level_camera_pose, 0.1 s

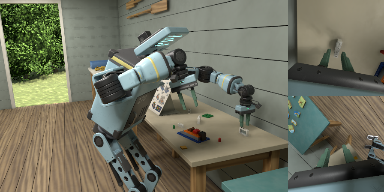R 185 294 1033, 27 95 -14, -93 30 20, 40. L 593 548 1457, 0 100 0, -93 0 -36, 33. Base. Camera 615, -1 23 97, 100 4 0
R546573508527595486407530520040 L648637614500600500407500464033 B500500500

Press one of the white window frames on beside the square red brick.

L648640613500600500406500465033
